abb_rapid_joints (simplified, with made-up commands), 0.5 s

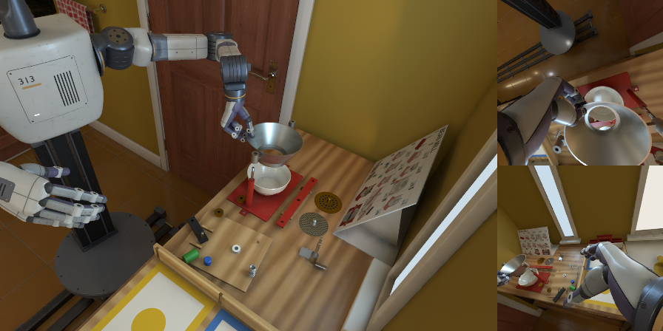R joints 59 42 -27 113 -102 73 -116, 543 -98 1227, -6 78 -62, 99 12 5, 96, tips 15 -12 123, 21 106 124, 4 106 125, -13 107 122, -28 104 102. L joints 62 75 -51 114 83 -97 -115, 481 409 1053, 63 29 -72, 61 38 70, 0, tips 15 -40 123, 22 -51 124, 6 -51 125, -10 -43 56, -22 -42 51. Torso joints 728. Base. Camera 1022 -182 1686, -48 54 -69, 69 72 8
T_ROB_R: MoveAbsJ [59.1,41.8,-27.4,112.6,-101.8,72.9,-116.3], v10, fine, tool0;
T_ROB_R: g_MoveTo 96.0;
T_ROB_R: Set_thumb [14.9,-12.0,123.1];
T_ROB_R: Set_index [21.1,105.6,124.2];
T_ROB_R: Set_middle [3.9,106.3,125.3];
T_ROB_R: Set_ring [-12.6,106.7,121.6];
T_ROB_R: Set_little [-28.1,104.4,102.2];
T_ROB_L: MoveAbsJ [61.7,75.0,-50.6,114.4,83.4,-97.3,-115.2], v10, fine, tool0;
T_ROB_L: g_MoveTo 0.0;
T_ROB_L: Set_thumb [14.5,-39.7,122.7];
T_ROB_L: Set_index [22.4,-50.5,124.1];
T_ROB_L: Set_middle [5.6,-51.0,124.8];
T_ROB_L: Set_ring [-10.0,-42.9,56.0];
T_ROB_L: Set_little [-21.8,-41.5,51.0];
Set_torso [727.6];
Set_base [0.0,0.0,0.0];

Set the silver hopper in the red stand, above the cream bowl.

T_ROB_R: MoveAbsJ [59.1,41.9,-27.4,112.7,-101.8,72.9,-116.3], v10, fine, tool0;
T_ROB_L: MoveAbsJ [60.4,75.6,-51.0,114.9,82.8,-95.7,-115.2], v20, fine, tool0;
T_ROB_L: Set_thumb [19.7,-80.6,96.7];
T_ROB_L: Set_index [18.6,-31.4,113.8];
T_ROB_L: Set_middle [3.7,-25.0,104.8];
T_ROB_L: Set_ring [-10.1,-43.2,55.8];
T_ROB_L: Set_little [-21.2,-40.6,51.7];
Set_base [0.0,-0.2,0.0];
